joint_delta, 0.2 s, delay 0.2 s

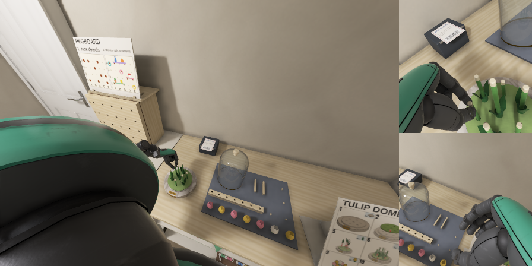R joints 54 65 -34 118 -87 74 -151, 420 -161 480, -18 38 -91, 91 42 -1, 30, tips 15 24 125, 21 69 126, 4 70 125, -12 70 122, -28 72 109. L joints -33 46 23 88 92 -46 -33, 323 481 106, 2 -33 -94, -100 0 -2, 0, tips 15 -38 125, 16 -56 125, 7 -45 64, -10 -43 57, -21 -41 52. Torso joints 425. Base. Head 42 38. Camera 66 58 717, 58 53 -62, 67 -74 0

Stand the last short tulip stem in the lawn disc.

R500500500500500500500499t500500500i500500500m500499500l500500500 L505495496490502501488500t501493498i501507498m500500499r499500499l500500500 B500500500
